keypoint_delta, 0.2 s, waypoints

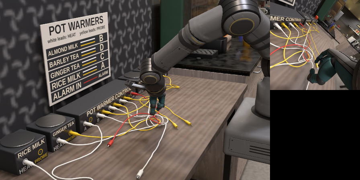R 63 459 1056, -9 99 5, 48 0 88, 11, tips 14 23 91, 15 57 92, 5 36 62. Base. Camera 1358, -1 33 94, 100 2 0

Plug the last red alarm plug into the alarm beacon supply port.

R498498500499501493499501503t500500500i500500500m500500500 B500500500
